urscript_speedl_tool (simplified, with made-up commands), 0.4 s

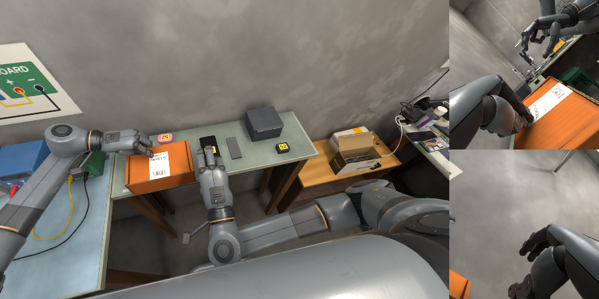R -52 459 275, -17 42 89, -6 -91 42, 50, tips 17 13 124, 27 80 125, 6 80 125, -13 40 66. L -247 527 350, 48 86 18, -85 50 -13, 0, tips 12 -48 121, 23 -47 124, 6 -44 71, -13 -41 62. Base. Head -12 55. Camera 621, 0 82 57, 100 0 0

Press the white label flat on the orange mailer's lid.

right: speedl(in_tool([0.000, 0.000, 0.000, 0.00, 0.00, 0.00]), a=5)
right: rq_move(122)
right: set_thumb([0.000, 0.000, 0.000])
right: set_index([0.000, 0.000, 0.000])
right: set_middle([0.000, 0.000, 0.000])
right: set_ring([0.000, 0.000, 0.000])
left: speedl(in_tool([-0.044, 0.003, 0.002, 0.00, 0.00, 0.00]), a=5)
left: rq_move(255)
left: set_thumb([0.001, -0.005, -0.001])
left: set_index([0.002, 0.001, -0.001])
left: set_middle([0.000, 0.002, 0.005])
left: set_ring([0.000, 0.003, 0.007])
set_base([0.000, 0.000, 0.000])
set_head([0.00, 0.00])
